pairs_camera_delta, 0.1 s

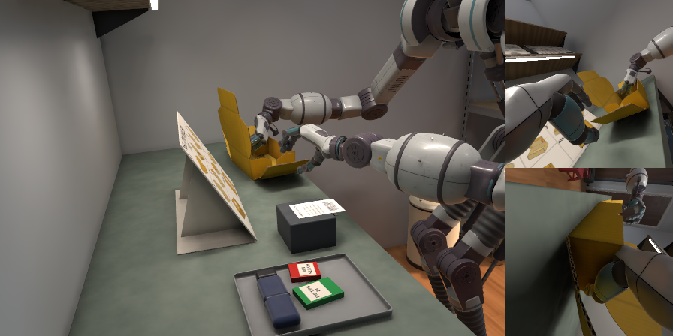R -50 -67 1591, -81 58 -9, 31 30 -90, 0, tips 18 48 152, 35 65 154, 5 65 153. L 125 -30 1182, -48 52 71, 49 83 -27, 55, tips 21 -20 154, 30 -95 155, 6 -96 154. Base. Camera 489, -8 -94 -32

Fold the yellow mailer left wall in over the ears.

R: position x=+2 y=+10 z=+3 rotation rx=-1.1 ry=-1.4 rz=+2.6 thumb thumb_x=+8 thumb_y=+31 thumb_z=-14 index index_x=-7 index_y=-20 index_z=-10 middle middle_x=+1 middle_y=-8 middle_z=-4 | L: position x=-4 y=+50 z=+22 rotation rx=+0.8 ry=-1.9 rz=+0.9 grip=+1 index index_x=+0 index_y=+1 index_z=+0 middle middle_x=+0 middle_y=+1 middle_z=+0 | base forward=+0 left=+0 turn_left=+0.0
